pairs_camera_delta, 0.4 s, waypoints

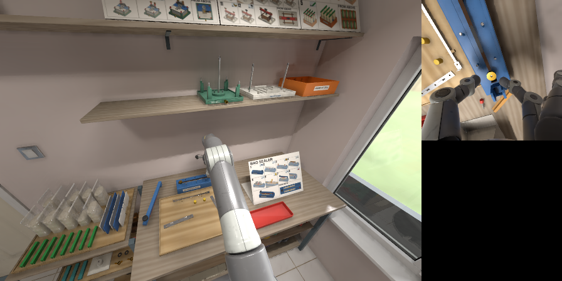R -9 238 1070, 0 85 53, 13 -53 84, 40, tips 0 -37 176, 30 124 157, 0 27 178, -30 124 157. Base. Camera 886, 0 -85 -53

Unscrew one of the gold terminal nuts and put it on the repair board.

position x=+0 y=+1 z=+1 grip=-8 thumb thumb_x=+0 thumb_y=+7 thumb_z=+0 index index_x=+0 index_y=+1 index_z=+0 middle middle_x=+0 middle_y=-1 middle_z=+0 ring ring_x=+0 ring_y=+1 ring_z=+0 | base forward=+0 left=+0 turn_left=+0.0
